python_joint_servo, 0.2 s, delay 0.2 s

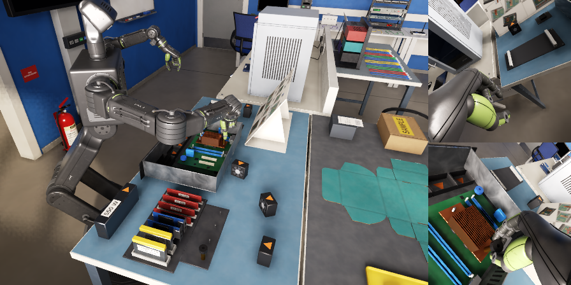R joints 87 48 -93 87 114 -57 -49, 514 -169 81, 2 -1 -100, 19 98 -1, 16, tips 14 30 124, 23 61 125, 6 59 125, -10 43 56, -22 42 51. L joints 116 104 -96 126 91 -73 8, 349 401 193, 0 0 -100, -96 26 0, 15, tips 15 -26 124, 15 -68 125, 6 -43 74, -10 -40 66, -21 -39 59. Torso joints 419. Base. Camera 225 -1188 745, 19 81 -56, 98 -21 3
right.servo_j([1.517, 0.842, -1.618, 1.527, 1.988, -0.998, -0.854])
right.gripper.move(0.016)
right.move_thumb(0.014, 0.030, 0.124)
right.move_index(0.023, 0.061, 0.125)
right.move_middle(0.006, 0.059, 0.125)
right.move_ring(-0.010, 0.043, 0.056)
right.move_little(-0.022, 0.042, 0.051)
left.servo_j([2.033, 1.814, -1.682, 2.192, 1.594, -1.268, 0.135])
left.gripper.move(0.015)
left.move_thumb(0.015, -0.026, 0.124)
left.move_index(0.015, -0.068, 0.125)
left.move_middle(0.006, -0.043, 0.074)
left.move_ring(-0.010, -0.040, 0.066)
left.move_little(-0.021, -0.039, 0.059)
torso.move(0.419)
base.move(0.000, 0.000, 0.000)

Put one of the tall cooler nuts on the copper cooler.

right.servo_j([1.666, 0.917, -1.825, 1.793, 1.507, -0.745, 0.092])
right.gripper.move(0.001)
right.move_thumb(0.017, 0.046, 0.120)
right.move_index(0.022, 0.052, 0.122)
right.move_middle(0.007, 0.054, 0.123)
right.move_ring(-0.010, 0.042, 0.056)
right.move_little(-0.021, 0.042, 0.051)
left.servo_j([2.036, 1.810, -1.677, 2.190, 1.598, -1.275, 0.136])
left.gripper.move(0.014)
left.move_thumb(0.015, -0.025, 0.125)
left.move_index(0.015, -0.067, 0.125)
left.move_middle(0.006, -0.043, 0.073)
left.move_little(-0.021, -0.039, 0.058)
torso.move(0.417)
